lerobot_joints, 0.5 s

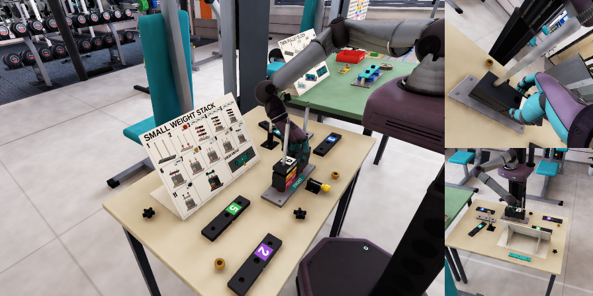R joints 21 94 66 100 -60 79 -121, 318 177 119, -4 8 -100, -99 -16 3, 40, tips 15 19 124, 24 74 125, 6 74 126, -10 43 56, -22 42 51. Torso joints 831. Base. Camera -84 801 640, 65 -51 -56, -64 -76 -5
{"j1.pos": 21.1, "j2.pos": 94.3, "j3.pos": 66.0, "j4.pos": 99.7, "j5.pos": -60.2, "j6.pos": 79.4, "j7.pos": -121.1, "grip.pos": 41, "thumb_x.pos": 15.1, "thumb_y.pos": 19.5, "thumb_z.pos": 124.4, "index_x.pos": 23.7, "index_y.pos": 74.0, "index_z.pos": 125.3, "middle_x.pos": 5.9, "middle_y.pos": 74.0, "middle_z.pos": 125.6, "ring_x.pos": -10.5, "ring_y.pos": 42.6, "ring_z.pos": 56.0, "little_x.pos": -22.1, "little_y.pos": 42.3, "little_z.pos": 50.8, "t1.pos": 830.5, "forward.pos": 0.0, "left.pos": 0.0, "turn_left.pos": 0.0}

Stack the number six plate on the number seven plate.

{"j1.pos": 20.9, "j2.pos": 95.1, "j3.pos": 65.4, "j4.pos": 99.1, "j5.pos": -61.0, "j6.pos": 79.1, "j7.pos": -121.4, "grip.pos": 42, "thumb_x.pos": 15.0, "thumb_y.pos": 17.1, "thumb_z.pos": 124.4, "index_x.pos": 23.4, "index_y.pos": 76.0, "index_z.pos": 125.2, "middle_x.pos": 6.1, "middle_y.pos": 76.1, "middle_z.pos": 125.6, "ring_x.pos": -10.7, "ring_y.pos": 42.8, "ring_z.pos": 55.9, "little_x.pos": -21.7, "little_y.pos": 42.3, "little_z.pos": 50.6, "t1.pos": 831.0, "forward.pos": 0.0, "left.pos": -0.1, "turn_left.pos": 0.0}
